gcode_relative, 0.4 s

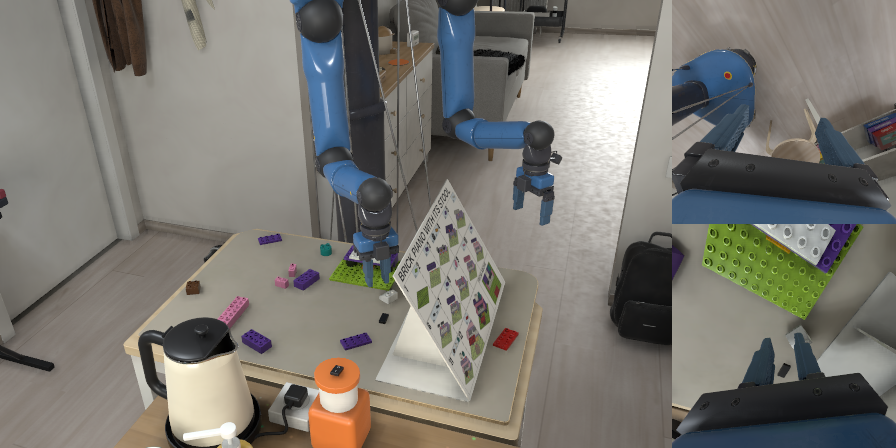R 441 -301 67, -1 0 -100, 23 97 0, 30. L 421 213 72, 0 0 -100, 100 -6 0, 94. Base. Camera 1527 -988 938, -77 41 -49, 50 86 -6

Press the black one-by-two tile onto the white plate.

T1 G91 G1 X69.1 Y-30.8 Z-11.2 A-0.2 B0.1 C-30.6 S30.0
